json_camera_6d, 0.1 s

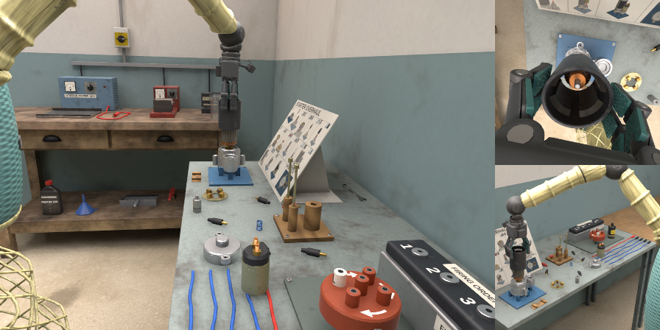R -62 -209 1169, -4 96 29, -2 29 -96, 79. Base. Camera 392, 3 -96 -29
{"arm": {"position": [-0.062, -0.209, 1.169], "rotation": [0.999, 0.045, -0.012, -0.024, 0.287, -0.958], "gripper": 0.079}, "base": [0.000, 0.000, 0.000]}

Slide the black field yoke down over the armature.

{"arm": {"position": [-0.063, -0.192, 1.174], "rotation": [0.999, 0.044, -0.012, -0.024, 0.288, -0.957], "gripper": 0.069}, "base": [0.000, 0.000, 0.000]}
